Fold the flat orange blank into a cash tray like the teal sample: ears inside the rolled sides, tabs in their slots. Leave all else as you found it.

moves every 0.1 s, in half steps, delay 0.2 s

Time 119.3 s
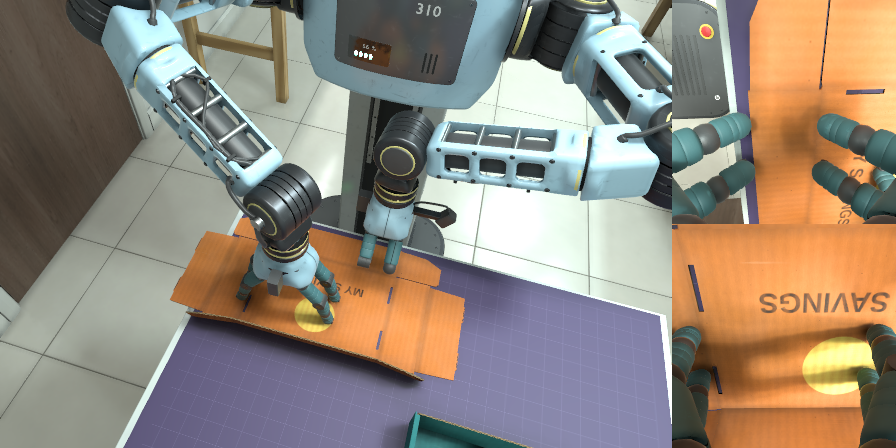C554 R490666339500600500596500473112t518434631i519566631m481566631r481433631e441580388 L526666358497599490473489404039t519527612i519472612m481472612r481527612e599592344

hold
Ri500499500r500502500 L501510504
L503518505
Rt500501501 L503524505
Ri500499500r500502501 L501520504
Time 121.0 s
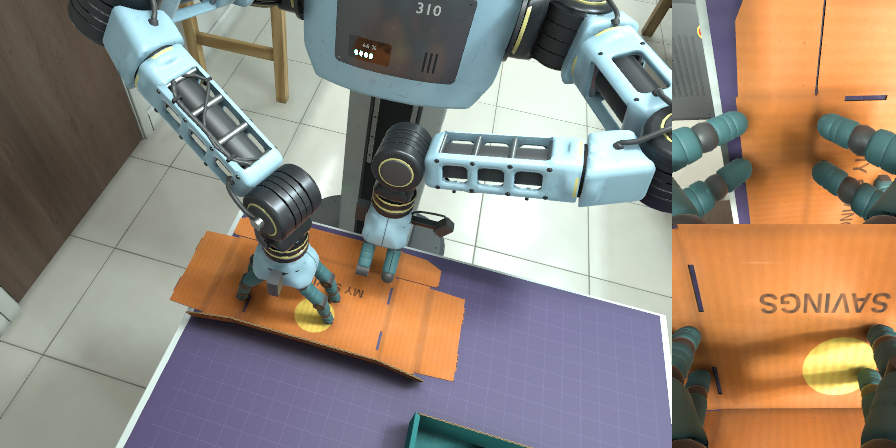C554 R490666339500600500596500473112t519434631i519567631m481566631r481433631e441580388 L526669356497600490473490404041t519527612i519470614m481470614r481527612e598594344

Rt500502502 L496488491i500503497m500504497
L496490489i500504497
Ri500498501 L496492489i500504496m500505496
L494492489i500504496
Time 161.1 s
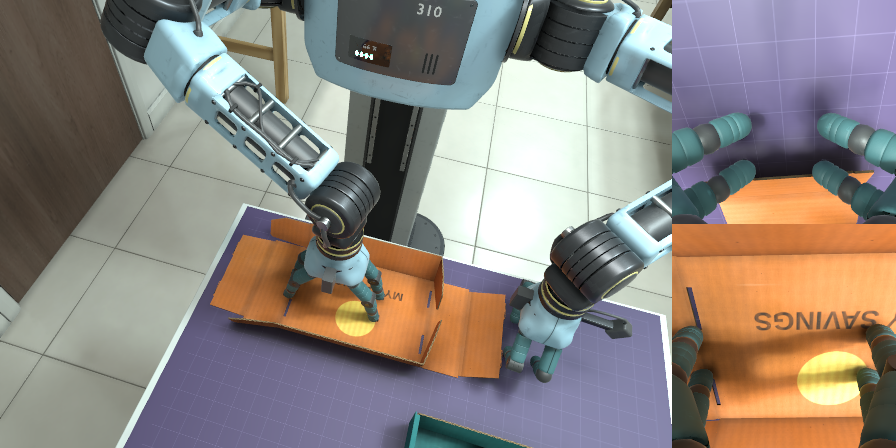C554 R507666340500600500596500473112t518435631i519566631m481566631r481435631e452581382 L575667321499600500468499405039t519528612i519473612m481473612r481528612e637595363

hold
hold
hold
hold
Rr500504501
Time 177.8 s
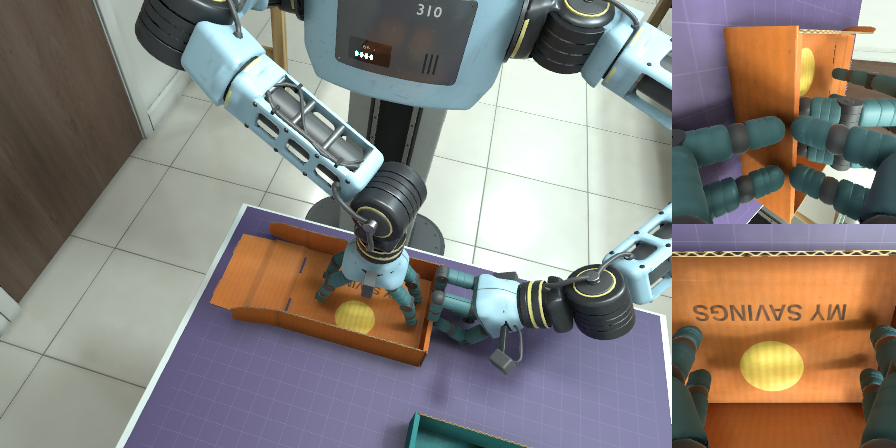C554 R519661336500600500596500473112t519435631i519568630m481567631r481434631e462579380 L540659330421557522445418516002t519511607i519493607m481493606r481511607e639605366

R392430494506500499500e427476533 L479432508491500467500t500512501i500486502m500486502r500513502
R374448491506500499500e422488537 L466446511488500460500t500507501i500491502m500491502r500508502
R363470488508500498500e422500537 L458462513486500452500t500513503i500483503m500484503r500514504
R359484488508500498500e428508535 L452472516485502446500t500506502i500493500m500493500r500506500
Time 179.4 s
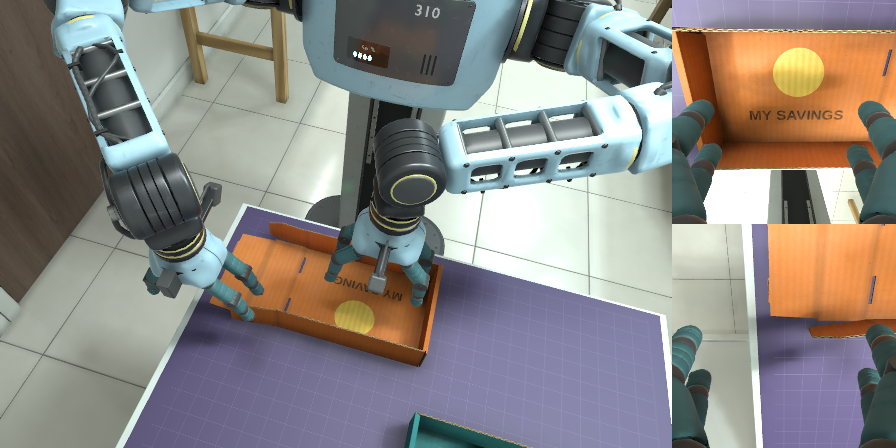C554 R463648331503599510596500473112t519435631i519566631m481567631r481434631e433578395 L521646336499600501404499527107t519563632i519440632m481440632r481561632e597577347

hold
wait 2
R505498503 L502500502
hold
hold
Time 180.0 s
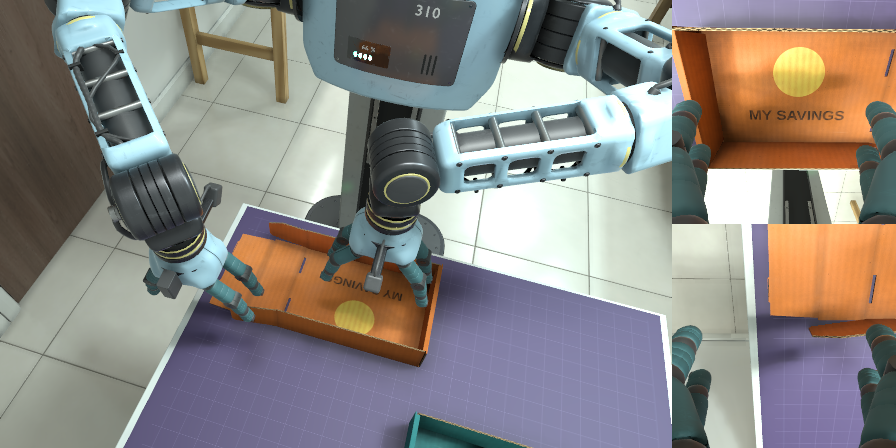C554 R464648331502599510596500473112t519435631i519566631m481567631r481434631e433578395 L521646336500600500404500527112t519566631i519434631m481434631r481566631e596577347

L502500502
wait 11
Rt500511500i500489500m500489500r500511500 L502520502
Rt500513500i500488500m500488500r500512500 L502542500
Rt500512500i500489500m500489500r500511500 L502568500
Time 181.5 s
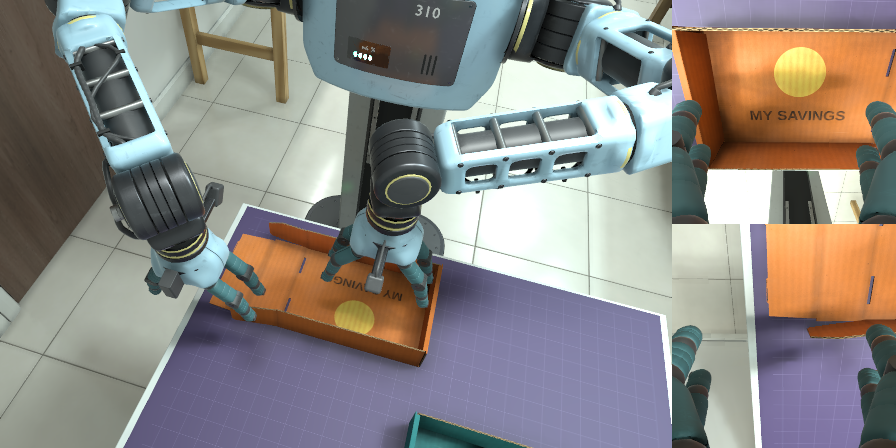C554 R464648331502599510596500473112t519435631i519566631m481567631r481434631e433578395 L521646336500600500404500527112t519566631i519434631m481434631r481566631e596577347

Rt500504500i500490500m500490500r500510500 L500580500
Rt500505500i500496500m500496500r500504500 L500578502
Ri500496500m500496500r500504500 L501566504
Rt500502500m500497500r500503500 L503548504
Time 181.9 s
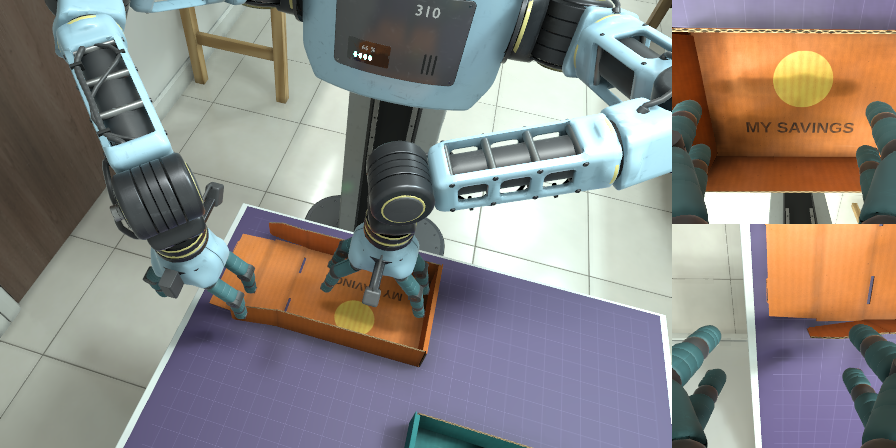C554 R464648331502599510596500473088t519448631i519553632m481553631r481447631e433578395 L521655336500600501404500527112t519566631i519434631m481434631r481566631e595581346

Rt500508500i500486500m500486500r500514500 L502538502
Rt500503500i500497500m500496500r500504500 L500528502
Rt500499500i500501500m500501500r500499500 L500524502
L500516502
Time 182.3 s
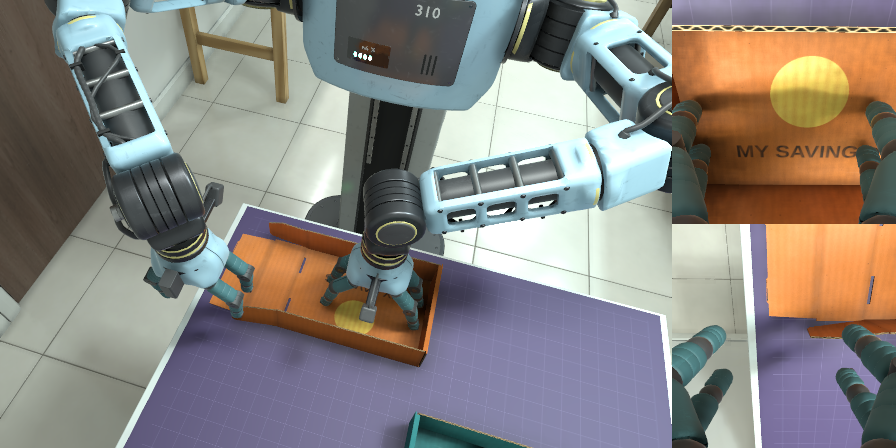C554 R464648331502599510596500473077t519453631i519547632m481547632r481453632e433578395 L521664336500600501404500527112t519566631i519434631m481434631r481566631e594585345

L502516502
L502516502m500502501
Lt499501500
Li500502501
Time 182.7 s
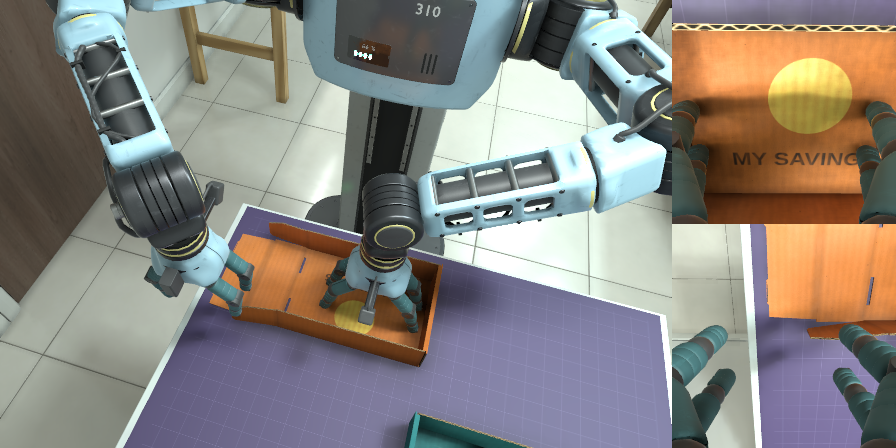C554 R464648331502599510596500473079t519452631i519547632m481547632r481453632e433578394 L521666336500600500404500527112t519566631i519432631m481432630r481566631e593586344

Li500503501m500503501
L502516502
L502516502502502500500i500503501
Li500503501m500503502
Lm500504502r500500501
Li500504501
hold
Lr500499500
Li500504502
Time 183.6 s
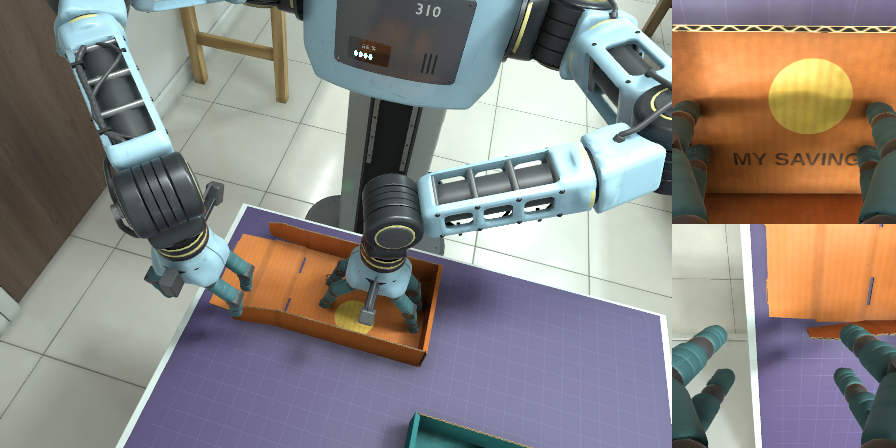C554 R464648331502599510596500473079t519452631i519547632m481547632r481453632e433578394 L521666336500600500404500527112t518566631i519433630m481433631r481567631e593586344

R500500498 Lm500504501
hold
Lm500505502
R500500500
Li500505502r500498501
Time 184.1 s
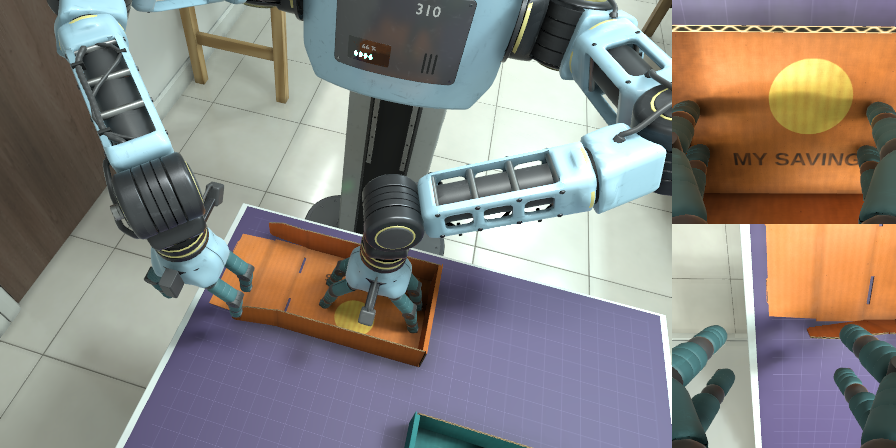C554 R464648331502599510596500473079t519452631i519547632m481547632r481453632e433578394 L521666336500600500404500527112t518566631i519433631m481433631r481567631e593587344

hold
R500508502498500500500
R501526504492502502500
R499542506486502503500 Lt500500499m500506502
R499552506484502503500
R500552510487500505500
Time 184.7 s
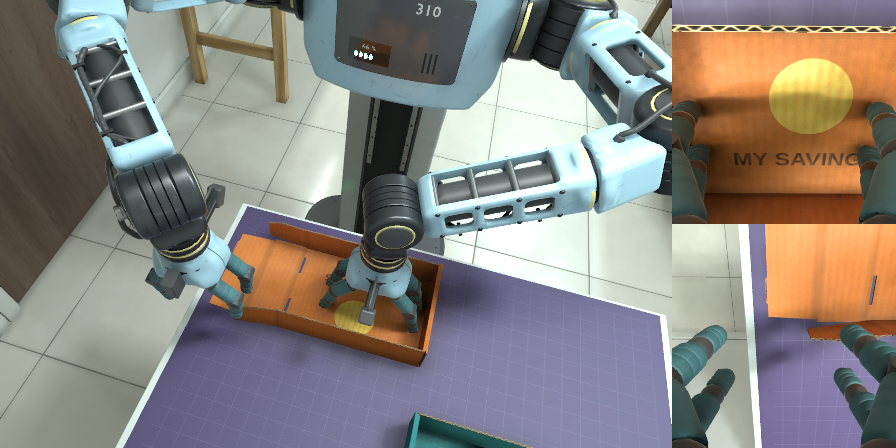C554 R464651332502600507596500473079t519452631i519547632m481547632r481453632e432579395 L521666336500600500404500527112t518566631i519433631m481433631r481567631e593586344

R504548520491500504500e488502511 Lt500499500
R507538535 Li500506502r500497501
R511524553 Lt500499501i500506503
R519514563
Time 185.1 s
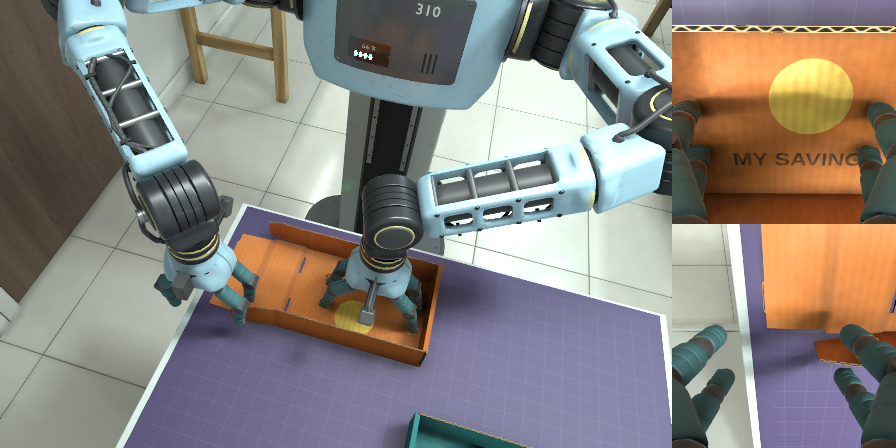C554 R464659333500600501596501472079t519452631i519547632m481547632r481453632e430580396 L521666336500600500404500528112t519566630i519433631m481433631r481567631e593587344

R530506567 Lm500506503
R545502558
R558500545 Lm500507503
R569500527i500501499m500501499e523488481
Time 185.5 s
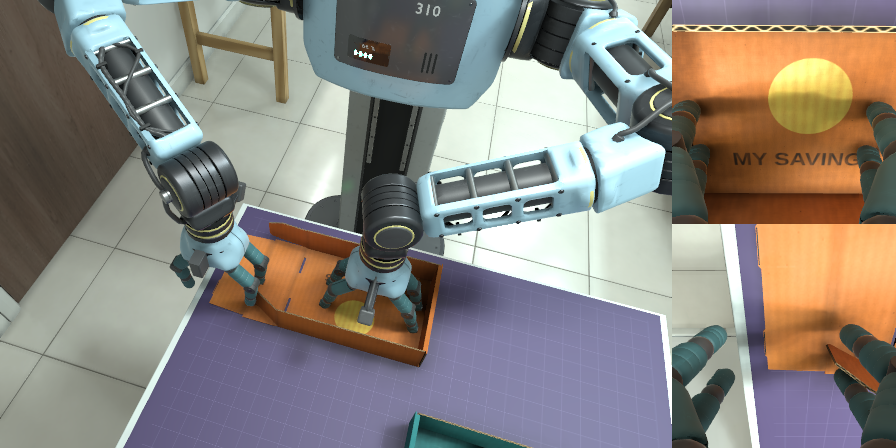C554 R467661343499600499596500472079t519452631i519547632m481548632r481453632e426579401 L521666336500600500404500528112t519566631i519433631m481433631r481566631e593586344

R575500509e536488468 Li500507502
R573500489e546492458
R570500471 Lt499500501i500507502r500497502
R557500458
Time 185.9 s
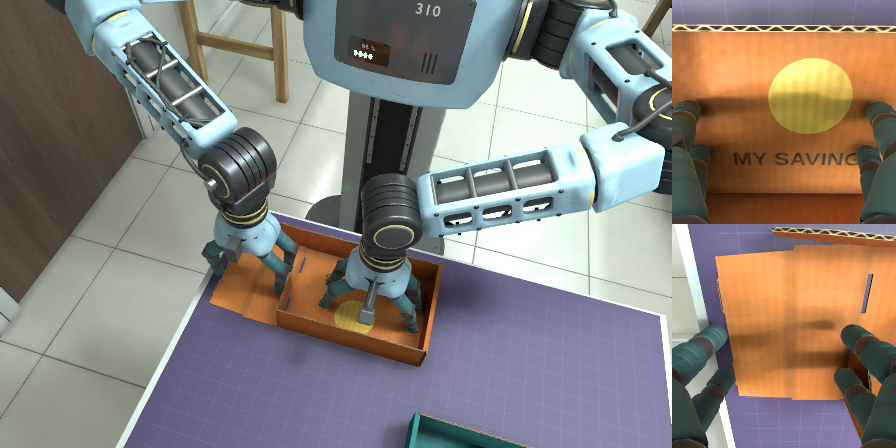C554 R478661348499600500596501472080t519452631i519548631m481548631r481453632e429577399 L521666336500600500404500528112t519566631i519433631m481433631r481566631e593586344

R543500452m500501500 Li500507502m500507502
R527500454500500498500 Lm500507502
R514500460
R507498474 Lt500498500r500496501
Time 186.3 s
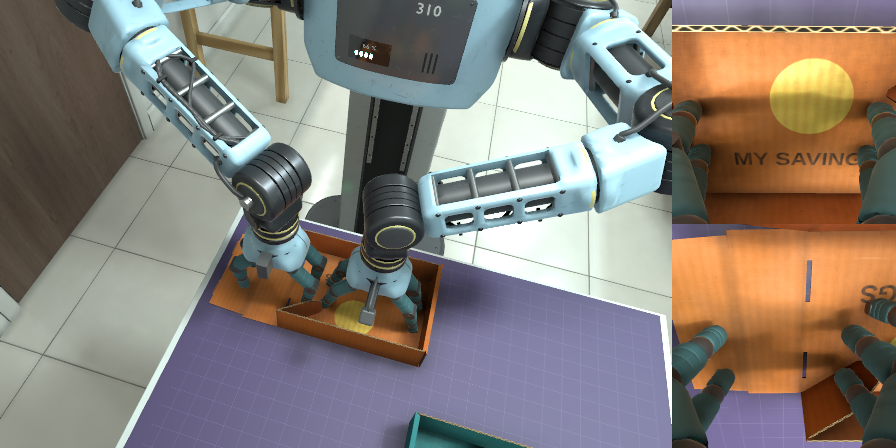C554 R487661341499600501596501472080t519452631i519548631m481548631r481453632e437578392 L521666336500600500404500527112t518567631i519434631m481434631r481567631e593586344

hold
R496486501
R488466511 Li500507503r500495501
R485448517e483470524
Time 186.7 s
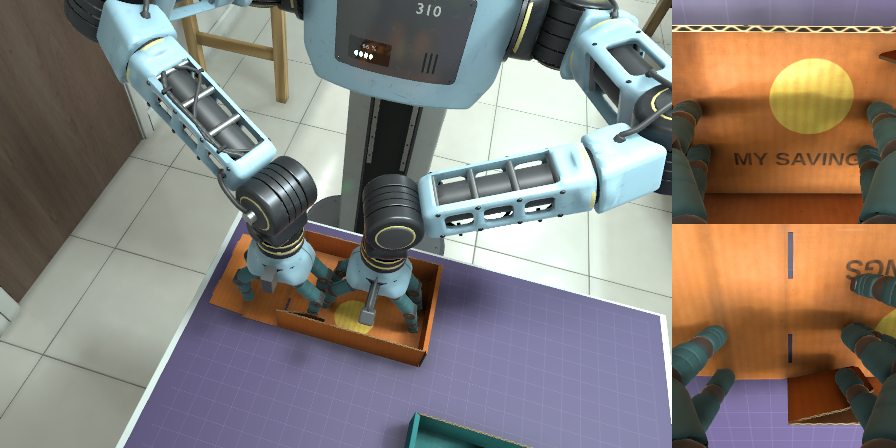C554 R489661337500600500596500472079t519452631i519548631m481548631r481453632e440579389 L521666336500600500404500528112t519566631i519434631m481434631r481567631e593586344

R486438521 Lt500498501
R483440536
R475444565 Lr500496502
R464458593 Lm500508503
